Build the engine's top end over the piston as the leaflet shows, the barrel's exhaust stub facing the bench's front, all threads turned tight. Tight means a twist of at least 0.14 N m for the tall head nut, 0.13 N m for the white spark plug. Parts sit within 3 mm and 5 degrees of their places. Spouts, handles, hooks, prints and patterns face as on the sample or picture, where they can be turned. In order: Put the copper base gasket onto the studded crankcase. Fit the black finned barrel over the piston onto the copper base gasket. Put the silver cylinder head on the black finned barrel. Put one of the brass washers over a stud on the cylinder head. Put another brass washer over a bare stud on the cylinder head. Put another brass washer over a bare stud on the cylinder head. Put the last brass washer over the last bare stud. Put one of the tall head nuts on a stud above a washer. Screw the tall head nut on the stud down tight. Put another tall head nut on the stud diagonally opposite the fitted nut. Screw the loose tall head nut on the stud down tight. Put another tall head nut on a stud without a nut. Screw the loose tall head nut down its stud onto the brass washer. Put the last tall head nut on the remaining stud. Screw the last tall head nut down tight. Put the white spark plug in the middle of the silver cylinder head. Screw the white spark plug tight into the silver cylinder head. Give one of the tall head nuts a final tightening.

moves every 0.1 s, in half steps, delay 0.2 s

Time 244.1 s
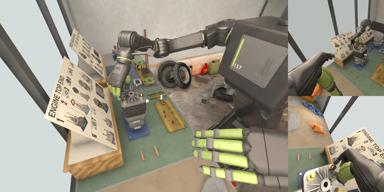C540 R473588358500600500455500411011t514528624i515567626m506543574r490540566l478539559e519571438 L540563287481586547596527491096t508530614i522383619m504382624r486381617l462377585e643548241

hold
hold
R502500501
R502502501
hold
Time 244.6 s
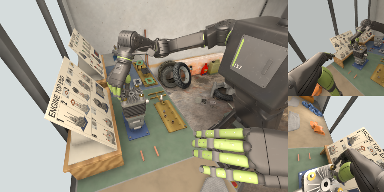C540 R473588358500600500454500411011t515528624i515566626m506543574r490540566l478539559e519571438 L540563287481586547596527491096t508530614i522383619m504382624r486381617l462377585e643548241

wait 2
Rt500504500i500495500
hold
Ri500494500
Rt501503500i501494500
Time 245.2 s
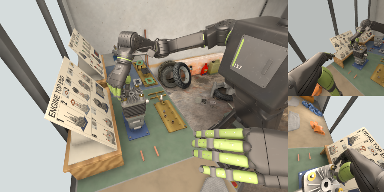C540 R473589358500600500454500411010t515529624i515565626m506543574r490540566l478539559e519571438 L540563287481586547596527490096t508530614i522383619m504382624r486381617l462377585e643548241

Rt501503500i501494500
Rt500503500i500499499
Rt500499500i501496499
Rt501511497i503485495m500500498r500501499l501500499
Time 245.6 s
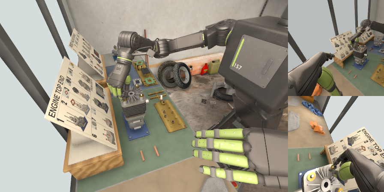C540 R473589358500600500454500411003t515533624i516559627m506543574r490540566l478539559e519571438 L540563287481586547596527491096t508530614i522383619m504382624r486381617l462377585e643548241

Rt502522491i504474489m500500497r500500497l501500497
Rt503529487i506467483m500500497
Rm500500497r500500497l500500497
Rm500500497r500500497
Rm500500497r500500497l500501498
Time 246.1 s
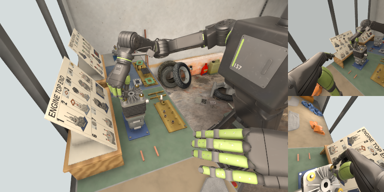C540 R473589358500600500454500411000t516536624i518558626m506543572r490540564l479539557e519571438 L540563287481586547596527491096t508530614i522383619m504382624r486381617l462377585e643548241

Rm500500497r500500497l501501498
hold
R502498504500506500500m500500497r500501497l500501498
R502496504500520500500
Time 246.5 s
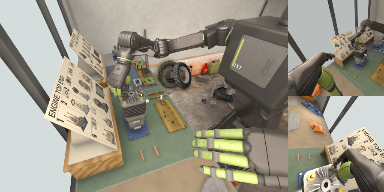C540 R473589358500600500454500411000t516536624i516558626m506544568r490540560l479540554e519571439 L540563287481586547596527491096t508530614i522383619m504382624r486381617l462377585e643548241

R502498504501536498500m500500497l500501498
R502498504500546500500r499501499
R500498503502550501500
R500498503500552500500t506527488m500501498r500501499l500500499
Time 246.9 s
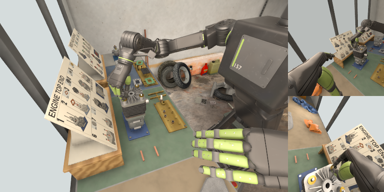C540 R473589358500600500442500419000t514536624i516558626m506544565r490541557l479541552e519572439 L540563287481586547596527491096t508530614i522383619m504382624r486381617l462377585e643548241

R499496504500540500500t507524489i505471486r500501499
R501496506500520500500t509528487i506469484r500502499
Rt510528487
Ri505471485
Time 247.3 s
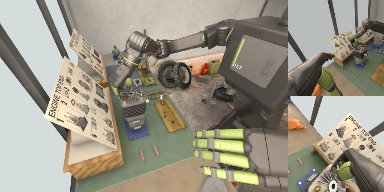C540 R473589358500600500417500444000t510536623i517556626m506545563r490542556l478542551e519572437 L540563287481586547596527491096t508530614i522383619m504382624r486381617l462377585e643548241

Rt511529487
R501498506502504501500
R501498506502512501500
R501498506501522498500
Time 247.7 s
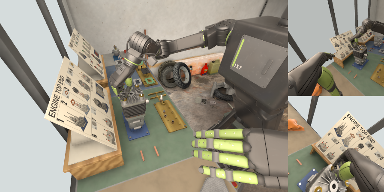C540 R473589358500600500416500446000t510536623i517556626m506545562r490543556l478542550e519572436 L540563287481586547596527490096t508530614i522383619m504382624r486381617l462377585e643548241

R501498506501530498500t512529487
R501496508500526500500
R501496508t515529487
hold
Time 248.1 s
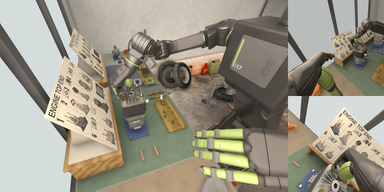C540 R473589358500600500409500459000t509536623i517555625m506545562r490543556l478542550e519572434 L540563287481586547596527491096t508530614i522383619m504382624r486381617l462377585e643548241

hold
R502498507500508500500
R502498507500518500500t517529486
R502498507503524500500
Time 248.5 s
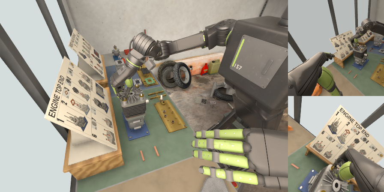C540 R473589358500600500407500464000t509536623i517555625m506545562r490543556l478542550e519572433 L540563287481586547596527491096t508530614i522383619m504382624r486381617l462377585e643548241

R501496508503524500500e495490484
R501496508501516498500
Rt519529486i505472486
hold
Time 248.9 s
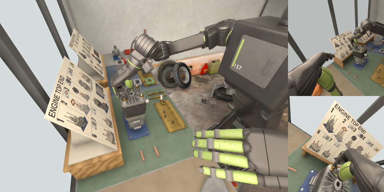C540 R473589358500600500402500478000t509536623i517555626m506545562r490543556l478542550e518572431 L540563287481586547596527490096t508530614i522383619m504382624r486381617l462377585e643548241

hold
R502498504500500500500
Rt520530485i505473486
hold
hold
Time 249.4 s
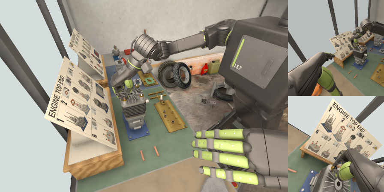C540 R473589358500600499402500481000t509536623i517555626m506545562r490543556l478542550e518571430 L540563287481586547596527491096t508530614i522383619m504382624r486381617l462377585e643548241

R502498507t513519493i502483493
Rt502503499i500497499
Rt500498500i500502500
Rt501496500i500504500
Rt503493501i499508500m500500502r500499501l500499501
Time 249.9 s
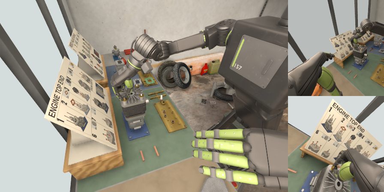C540 R473589357500600499402500480000t508535623i516556626m506545562r490543556l478542550e518572430 L540563287481586547596527491096t508530614i522383619m504382624r486381617l462377585e643548241

Rt505493501i499508499r500499502l500499503
R502498504t505497501i499506499m500500505r500498506l501498506
R502496501i499502500m500499508r500499504
R502484501t502501500i499499500r500499506l500499502
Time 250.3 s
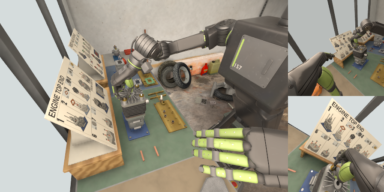C540 R473589359500600500402500481010t511529624i516564625m506545564r490542557l478541552e518572431 L540563288481586547596527490096t508530614i522383619m504382624r486381617l462377585e643548241

R503470502m500501504r500499505l500500502
R514454505500494500500t501501500m500500502r500499503
R527446510500486500500i500499500m500500502r500500502
R548462519500476500500l500500502
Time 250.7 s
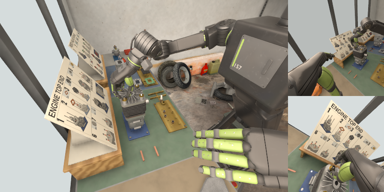C540 R474585358500600500402500480011t514528624i515565625m507544572r490540565l478539557e517569430 L540563287481586547596527491096t508530614i522383619m504382624r486381617l462377585e643548241

R566486525500468500500m500500502
R572498527501464498500
R572500527501462498500l501500501
R572500524501462498500
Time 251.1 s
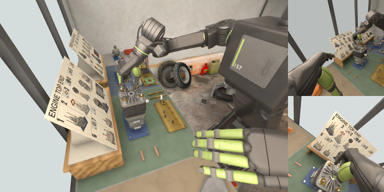C540 R483578361500600500406500465010t515529624i515565625m507544573r490540566l478539559e518569435 L540563287481586547596527491096t508530614i522383619m504382624r486381617l462377585e643548241

R572500524500462500500
R569504525498462499500e518508546
R566510522500462497500
R558518519500462497500
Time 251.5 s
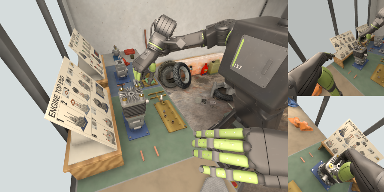C540 R498578366499600501420500440010t515529624i515565625m507544574r490540566l479539560e521572445 L540563287481586547596527491096t508530614i522383619m504382624r486381617l462377585e643548241

R552528517500462500500
R548536513500462500500
R544542511500462497500
R538550509500464497500
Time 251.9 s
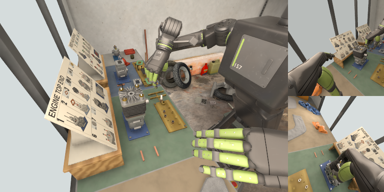C540 R511583370499600500440500420010t515529624i515565625m507544574r490540566l479539560e526575454 L540563287481586547596527490096t508530614i522383619m504382624r486381617l462377585e643548241

R532558507500464500500
R528564503500462500500
R525566504498462499500
R525568504498464499500
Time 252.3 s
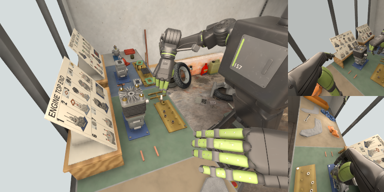C540 R520595372499600501468500405010t515529624i515565625m507544574r490540566l479539560e533582462 L540563287481586547596527490096t508530614i522383619m504382624r486381617l462377585e643548241

R525568504500464500500
R526568502500462500500
R523568502499462502500
R524570501499462502500
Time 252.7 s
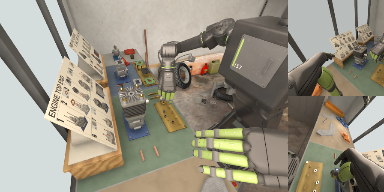C540 R525609372500600501493501400010t515529624i515565625m507544574r490540566l479539560e538586465 L540563287481586547596527490096t508530614i522383619m504382624r486381617l462377585e643548241

R524570501500464500500
R520574503498472499500
R513578502497478500500
R508566503
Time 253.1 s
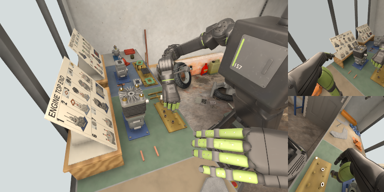C540 R530627372500600501523501403010t515529624i515565625m507544574r490540566l479539560e543592465 L540563287481586547596527490096t508530614i522383619m504382624r486381617l462377585e643548241

R503544502
R502522501502500501500
hold
R502498501500500500500
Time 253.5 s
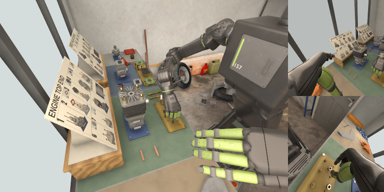C540 R531640372500600500530500405010t515529624i515565625m507544574r490540566l479539560e545595465 L540563287481586547596527490096t508530614i522383619m504382624r486381617l462377585e643548241

hold
hold
R502510501
R502522501500498500500
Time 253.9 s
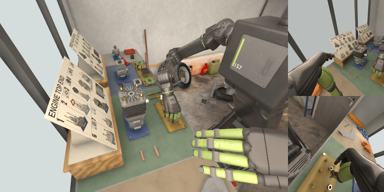C540 R531640372500600500531500405010t515529624i515565625m507544574r490540566l479539560e545595464 L540563287481586547596527490096t508530614i522383619m504382624r486381617l462377585e643548241

R502524501
R500522500
R500520500
R502516501
